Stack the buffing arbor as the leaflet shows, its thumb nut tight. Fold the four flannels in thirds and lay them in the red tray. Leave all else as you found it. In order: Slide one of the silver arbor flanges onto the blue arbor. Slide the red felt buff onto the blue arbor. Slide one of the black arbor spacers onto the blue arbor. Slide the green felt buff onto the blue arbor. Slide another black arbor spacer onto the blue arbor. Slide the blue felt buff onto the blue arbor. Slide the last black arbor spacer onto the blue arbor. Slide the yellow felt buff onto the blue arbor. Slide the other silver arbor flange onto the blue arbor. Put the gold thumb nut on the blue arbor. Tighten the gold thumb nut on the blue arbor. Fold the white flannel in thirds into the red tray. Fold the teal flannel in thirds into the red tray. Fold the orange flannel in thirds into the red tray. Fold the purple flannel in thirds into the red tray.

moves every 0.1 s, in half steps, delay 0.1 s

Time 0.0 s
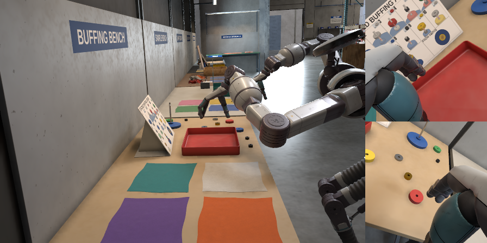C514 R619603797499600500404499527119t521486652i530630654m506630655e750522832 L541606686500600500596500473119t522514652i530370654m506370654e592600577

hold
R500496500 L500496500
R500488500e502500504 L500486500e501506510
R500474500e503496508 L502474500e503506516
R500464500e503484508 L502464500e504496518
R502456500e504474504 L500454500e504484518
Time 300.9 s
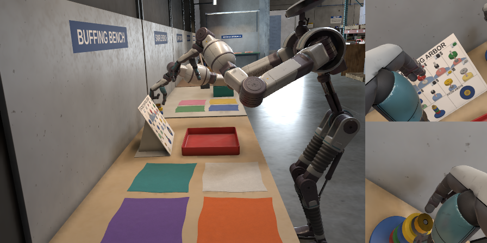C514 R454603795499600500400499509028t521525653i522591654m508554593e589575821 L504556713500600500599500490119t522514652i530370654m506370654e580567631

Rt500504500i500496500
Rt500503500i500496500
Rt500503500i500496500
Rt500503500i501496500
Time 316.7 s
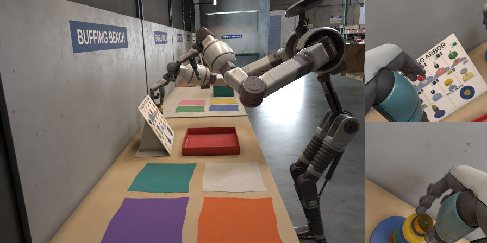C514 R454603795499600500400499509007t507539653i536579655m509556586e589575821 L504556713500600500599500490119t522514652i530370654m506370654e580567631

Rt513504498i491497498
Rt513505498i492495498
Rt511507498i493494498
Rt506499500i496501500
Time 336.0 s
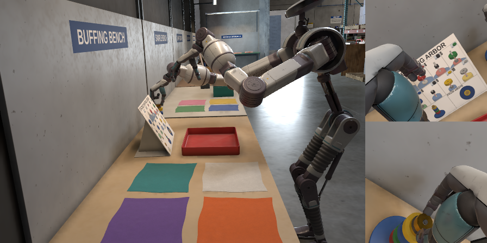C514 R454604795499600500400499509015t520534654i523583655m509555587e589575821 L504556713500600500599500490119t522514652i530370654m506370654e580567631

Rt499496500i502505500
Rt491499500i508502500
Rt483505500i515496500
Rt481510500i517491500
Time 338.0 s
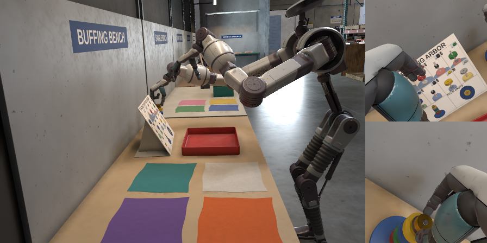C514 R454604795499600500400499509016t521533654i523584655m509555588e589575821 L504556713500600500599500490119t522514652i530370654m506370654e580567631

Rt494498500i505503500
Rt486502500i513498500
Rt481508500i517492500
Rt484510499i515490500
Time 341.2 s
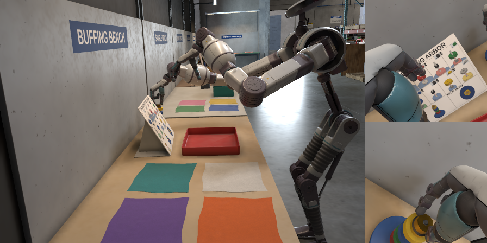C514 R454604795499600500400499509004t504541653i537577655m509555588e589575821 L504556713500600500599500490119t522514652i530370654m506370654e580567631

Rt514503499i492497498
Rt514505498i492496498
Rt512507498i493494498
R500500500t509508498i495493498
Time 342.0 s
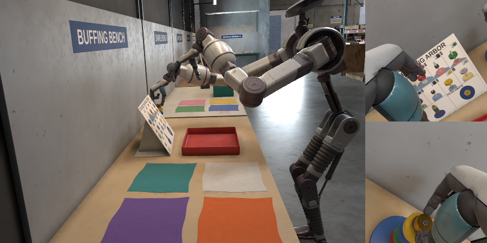C514 R454604795499600500400499509018t521532654i523586655m509555588e589575821 L504556713500600500599500490119t522514652i530370654m506370654e580567631

Rt485503500i514497500
Rt481509500i517492500
Rt485511499i513490500
Rt495510499i505491500
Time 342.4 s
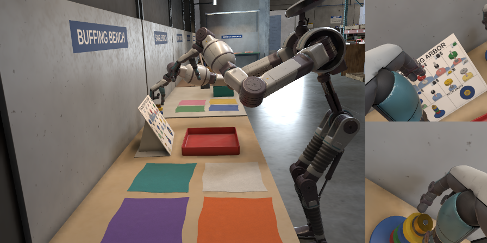C514 R454604795499600500400499509010t501537654i542581655m509555588e589575821 L504556713500600500599500490119t522514652i530370654m506370654e580567631

Rt504510500i498491499
Rt508509500i495491498
Rt508506501i495494499
Rt508505500i496495499
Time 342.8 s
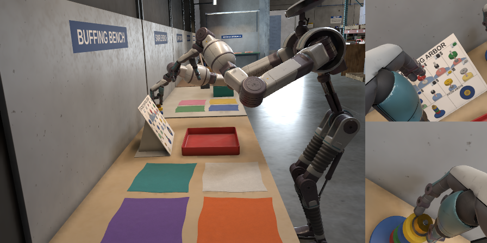C514 R454604795499600500400499509002t502543654i541575655m509555588e589575821 L504556713500600500599500490119t522514652i530370654m506370654e580567631

Rt509503500i495496499
R500502500t510503499i493497498
Rt512503499i492497498
Rt512503498i491497497
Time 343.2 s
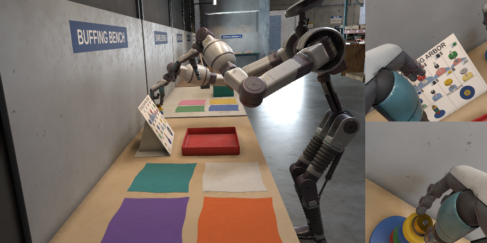C514 R454604795499600500400499509007t507540654i536578655m509555588e589575821 L504556713500600500599500490119t522514652i530370654m506370654e580567631

Rt513505498i492496498
Rt512506498i493495498
Rt510507498i494494498
Rt505499500i496502500
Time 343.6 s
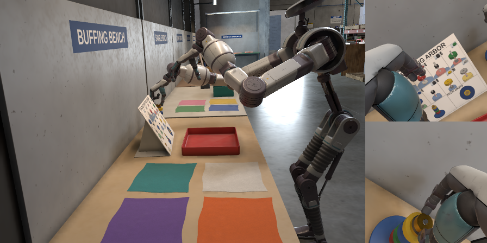C514 R454604795499600500400499509013t518535654i526583655m509555588e589575821 L504556713500600500599500490119t522514652i530370654m506370654e580567631

Rt502496500i498504500
Rt501495500i500505500
Rt496497500i504503500
Rt488501500i512499500
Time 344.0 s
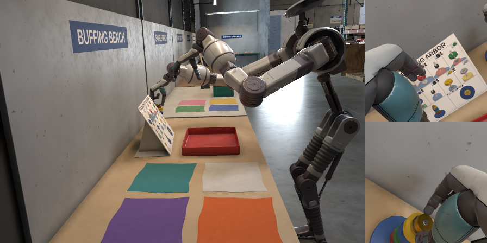C514 R454604795499600500400499509020t520531654i523587655m509555588e589575821 L504556713500600500600500490119t522514652i530370654m506370654e580567631

Rt482507500i517494500
Rt483511499i516490500
Rt491510499i508491500
Rt500510499i500491499
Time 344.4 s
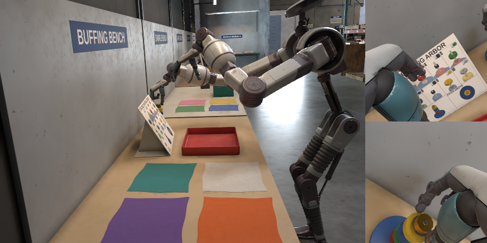C514 R454604795499600500400499509007t500540653i543579655m509555588e589575821 L504556713500600500599500490119t522514652i530370654m506370654e580567631

Rt506510500i495491498
Rt508509500i495492498
Rt508504501i496495499
Rt509503500i496496499
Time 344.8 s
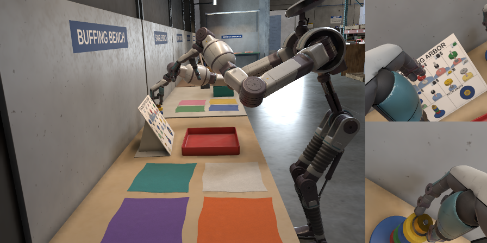C514 R454604795499600500400499510000t503544653i540575655m509555588e589575821 L504556713500600500599500490119t522514652i530370654m506370654e580567631

Rt510502500i494497499
Rt511502499i492497498
Rt513503499i492497498
Rt514504499i492496498
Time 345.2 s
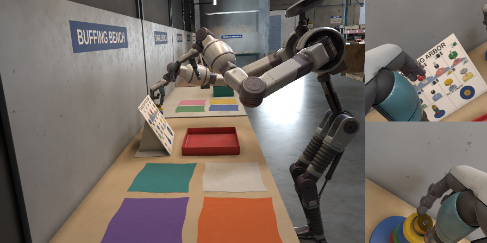C514 R454604795499600500400499509008t507539653i535579655m509555588e589575821 L504556713500600500599500490119t522514652i530370654m506370654e580567631

Rt514505498i492495498
Rt512507498i493494498
Rt510508498
Rt504498500i498503500
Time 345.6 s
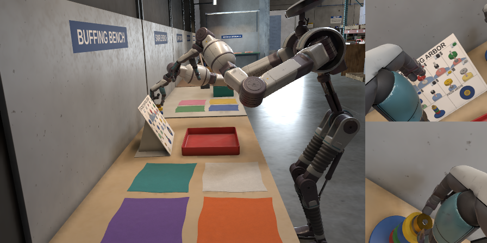C514 R454604795499600500400499509014t520535654i524583655m509555588e589575821 L504556713500600500599500490119t522514652i530370654m506370654e580567631

Rt501495500i499505500
Rt499496500i502504500
Rt491499500i508501500
Rt484505500i516496500
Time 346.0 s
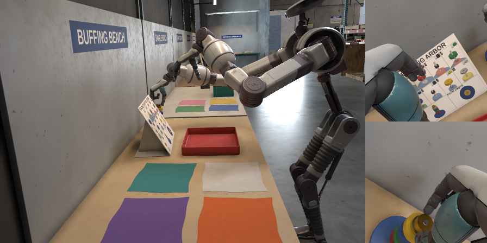C514 R454604795499600500400499509021t518530654i526588655m509555588e589575821 L504556713500600500600500490119t522514652i530370654m506370654e580567631

Rt481510500i517491500
Rt488511499i512490500
Rt497510499i503491499
Rt505509500i497491499
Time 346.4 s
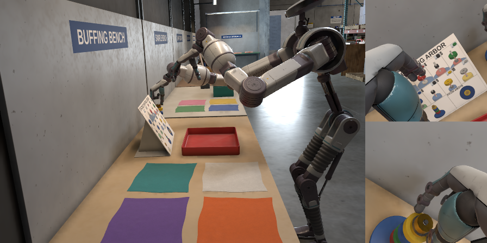C514 R454604795499600500400499509006t500540653i543578655m509555588e589575821 L504556713500600500599500490119t522514652i530370654m506370654e580567631

Rt507509500i494491498
Rt507505501i495495499
Rt508504500
Rt509503500i495497499
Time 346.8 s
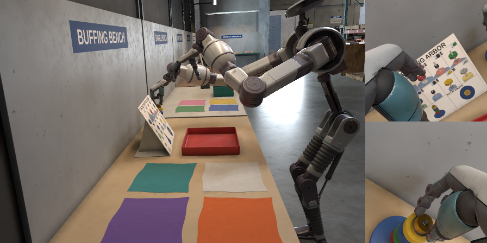C514 R454604795499600500400499509001t503543654i539575655m509555588e589575821 L504556713500600500599500490119t522514652i530370654m506370654e580567631

Rt511502499i494498498
Rt512502499i492498498
Rt513503499i492497498
Rt513504498i492496498
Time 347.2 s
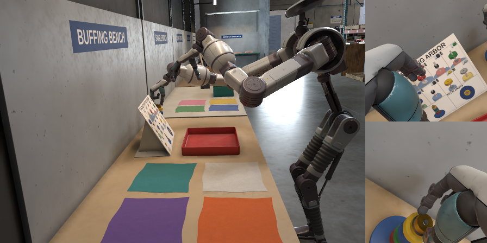C514 R454604795499600500400499509009t509538654i533580655m509555588e589575821 L504556713500600500599500490119t522514652i530370654m506370654e580567631

Rt512506498i492495498
Rt510507498
Rt504499500i496502500
Rt502496500i499505500
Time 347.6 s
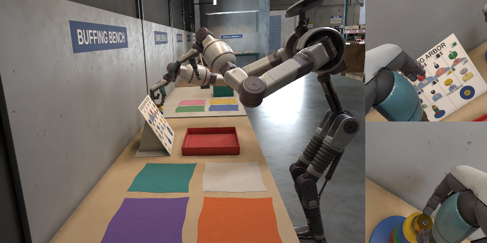C514 R454604795499600500400499509015t520534654i523583655m509555588e589575821 L504556713500600500599500490119t522514652i530370654m506370654e580567631

R500500500i500505500
Rt495498500i506503500
Rt487502500i513498500
Rt481507500i517492500
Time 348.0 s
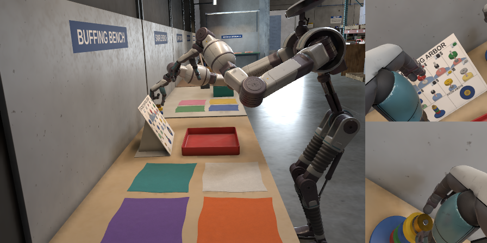C514 R454604795499600500400499509020t515531654i530587655m509555588e589575821 L504556713500600500599500490119t522514652i530370654m506370654e580567631

Rt484510499i515490500
Rt493510499i507491499
Rt502510500i499491499
Rt507510500i495491498
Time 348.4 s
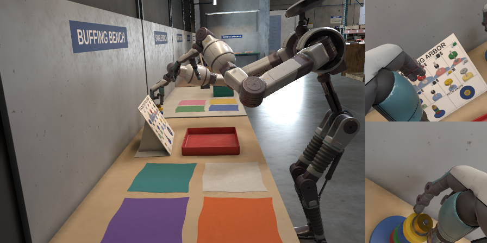C514 R454604795499600500400499509005t500541653i543577654m509555588e589575821 L504556713500600500599500490119t522514652i530370654m506370654e580567631

Rt508506500i495494499
Rt508505500
Rt509503500i495496499
Rt510503499i494497498
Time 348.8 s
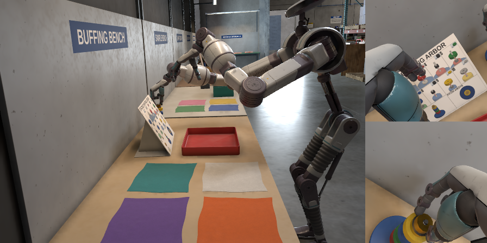C514 R454604795499600500400499509002t503543653i540576655m509555588e589575821 L504556713500600500599500490119t522514652i530370654m506370654e580567631

Rt511503499i492497498
Rt512503499i491497498
Rt513504498i491496498
Rt512506498i492495498
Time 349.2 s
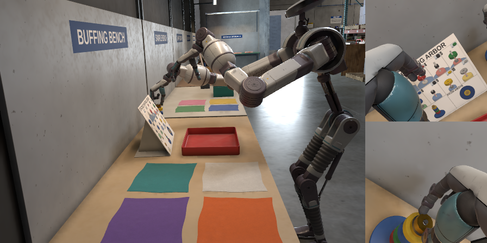C514 R454604795499600500400499509012t513536654i530582655m509555588e589575821 L504556713500600500599500490119t522514652i530370654m506370654e580567631

Rt511507498i494494498
Rt505499500i496501500
Rt503497500i498504500
Rt501495500i499505500
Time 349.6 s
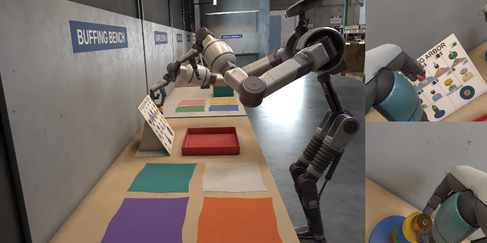C514 R454604795499600500400499509016t520533654i523585655m509555588e589575821 L504556713500600500599500490119t522514652i530370654m506370654e580567631

Rt497497500i503504500
Rt489500500i510500500
Rt483506500i517494500
Rt482510499i517490500
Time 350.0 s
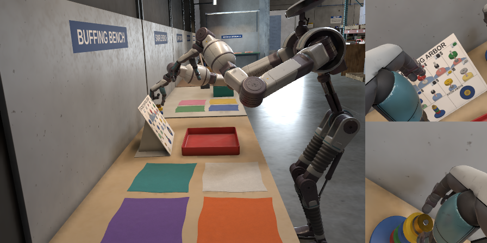C514 R454604795499600500400499509018t510532654i534586655m509555588e589575821 L504556713500600500599500490119t522514652i530370654m506370654e580567631

Rt489510499i510491500
Rt499510500i502491500
Rt506510500i496491498
Rt508509500i494491498
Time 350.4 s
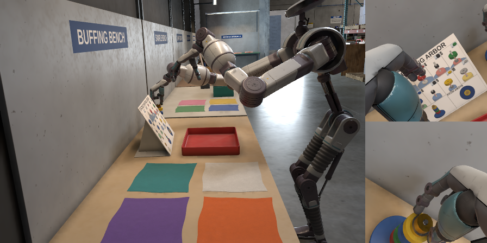C514 R454604795499600500400499509002t501543653i543575655m509555588e589575821 L504556713500600500599500490119t522514652i530370654m506370654e580567631

Rt507505500i495495498
R500500500t507503500i495496499
Rt509502500i494497499
Rt511502499i493498498
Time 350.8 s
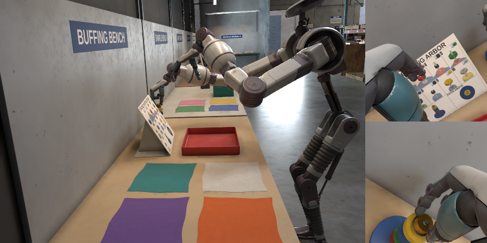C514 R454604795499600500400499509003t504542653i538576655m509555588e589575821 L504556713500600500600500490119t522514652i530370654m506370654e580567631

Rt512503499i492498498
Rt514504499i492497498
Rt513505498i492495498
Rt512507498i493494498
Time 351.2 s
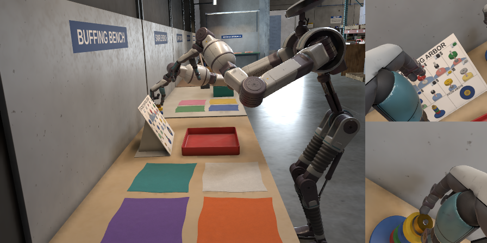C514 R454604795499600500400499509013t514536654i528582655m509555588e589575821 L504556713500600500599500490119t522514652i530370654m506370654e580567631

Rt510508498
Rt504499500i497502500
Rt502496500i499505500
Rt500496500i501505500
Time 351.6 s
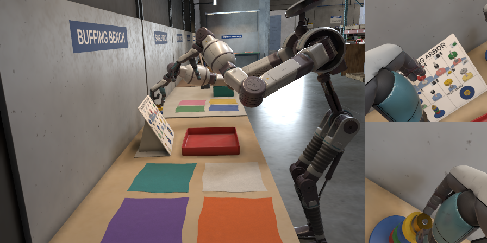C514 R454604795499600500400499509016t520533654i523585655m509555588e589575821 L504556713500600500599500490119t522514652i530370654m506370654e580567631

R500500498t493498500i507502500
Rt485503500i514497500
Rt482509500i518491500
Rt486511499i513490500
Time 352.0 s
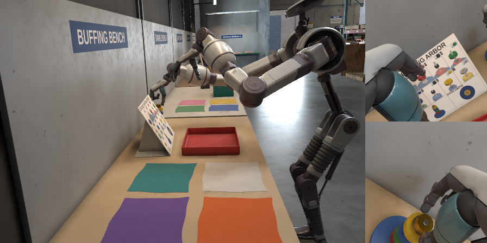C514 R454604795499600500400499509018t509532654i534586655m509555588e589575821 L504556713500600500600500490119t522514652i530370654m506370654e580567631

Rt495510499i505491499
Rt504510500i498491499
Rt508509500i495491499
Rt508505500i495494499
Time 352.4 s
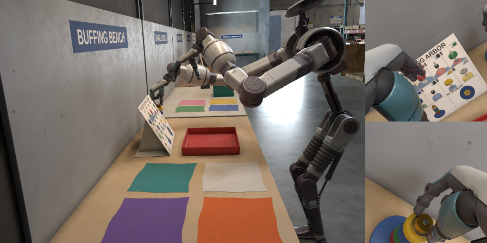C514 R454604795499600500400499509001t502544653i542574654m509555587e589575821 L504556713500600500599500490119t522514652i530370654m506370654e580567631

Rt507504500i495496499
Rt508503500i495497498
Rt510503499i494498498
Rt512503499i493498498
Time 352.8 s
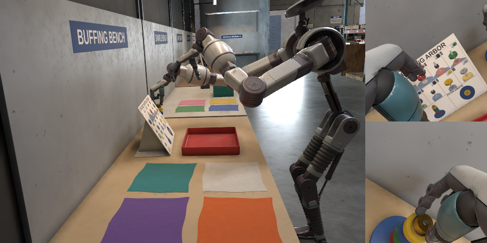C514 R454604795499600500400499509004t505542654i538576655m509555588e589575821 L504556713500600500599500490119t522514652i530370654m506370654e580567631

Rt513503498i492497498
Rt513504498i492496498
Rt512506498i492495498
Rt510507498i494494498
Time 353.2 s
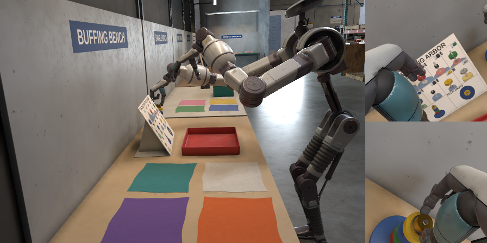C514 R454604795499600500400499509013t516535653i527582655m509555588e589575821 L504556713500600500599500490119t522514652i530370654m506370654e580567631

Rt505499500i496502500
Rt502497500i498504500
Rt501496500i500505500
Rt496497500i504503500
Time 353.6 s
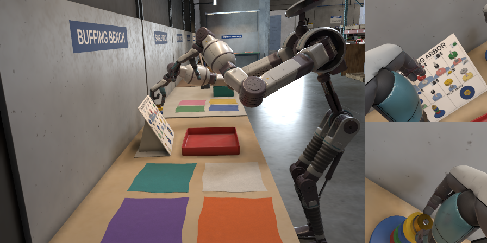C514 R454604795499600500400499509018t521532653i523586654m509555588e589575821 L504556713500600500599500490119t522514652i530370654m506370654e580567631

Rt488501500i512499500
Rt482506500i517494500
Rt483510499i516490500
Rt491510500i509491500
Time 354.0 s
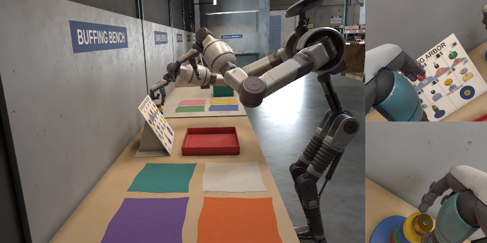C514 R454604795499600500400499509015t506534654i538584655m509555588e589575821 L504556713500600500599500490119t522514652i530370654m506370654e580567631

Rt500510500i500491499
Rt506510500i495491498
Rt507509500i494492499
Rt508505500i496495499
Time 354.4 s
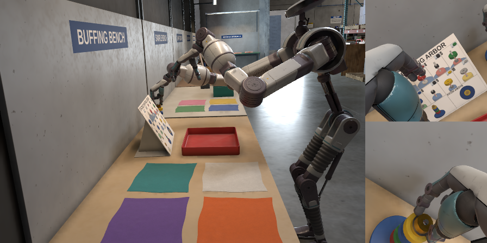C514 R454604795499600500400499509001t502543654i541575655m509555587e589575821 L504556713500600500599500490119t522514652i530370654m506370654e580567631

Rt508504500i495496499
Rt510503499i494497498
Rt512503499i493497498
Rt513503499i492497498
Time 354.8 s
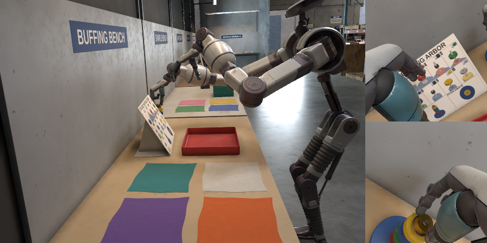C514 R454604795499600500400499509006t505540654i537578655m509555588e589575821 L504556713500600500599500490119t522514652i530370654m506370654e580567631

Rt513504498i491496498
Rt512506498i492495498
Rt510507498i493494498
Rt508508498
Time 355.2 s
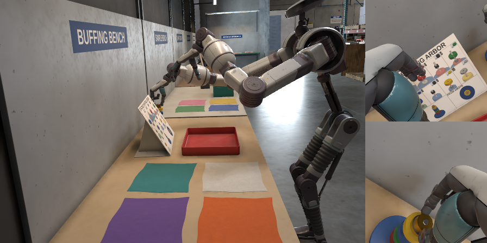C514 R454604795499600500400499509013t517535654i526582655m509555588e589575821 L504556713500600500599500490119t522514652i530370654m506370654e580567631

Rt503498500i498503500
Rt501495500i499506500
Rt498496500i502505500
Rt491499500i508501500
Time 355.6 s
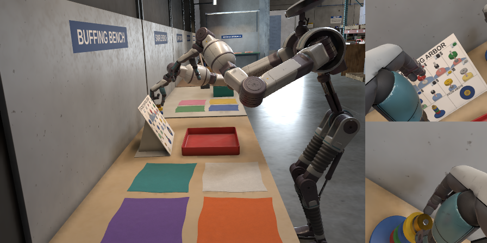C514 R454604795499600500400499509019t521532654i523587655m509555588e589575821 L504556713500600500599500490119t522514652i530370654m506370654e580567631

Rt484504500i516495500
Rt482509500i518491500
Rt488511499i512490500
Rt497510499i503491499
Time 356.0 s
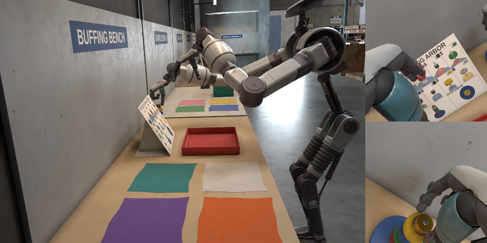C514 R454604795499600500400499509009t501538654i543580655m509555588e589575821 L504556713500600500599500490119t522514652i530370654m506370654e580567631

Rt504510500i496491499
Rt507509500i494491498
Rt508505500i496495499
Rt508504500i496496499
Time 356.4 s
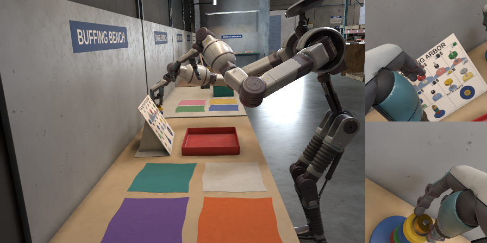C514 R454604795499600500400499509000t502544654i541574655m509555587e589575821 L504556713500600500599500490119t522514652i530370654m506370654e580567631

Rt509503500i495497499
Rt510502499i493498498
Rt512502499i492498498
Rt513503499i491497498
